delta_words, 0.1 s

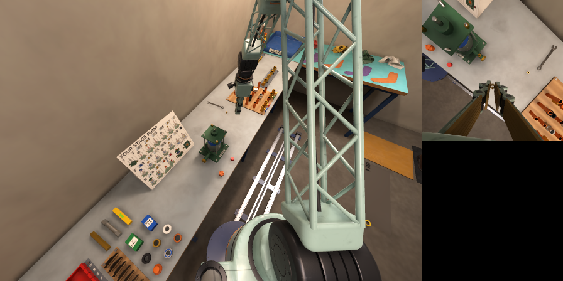R 180 728 765, 0 100 2, 1 -2 100, 12. Base. Head -2 55. Camera 1761, 0 82 58, 100 0 0

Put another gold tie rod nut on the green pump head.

R left 26 up 26 near 41 tipnear 1 ccw 17 close 11 B500500500
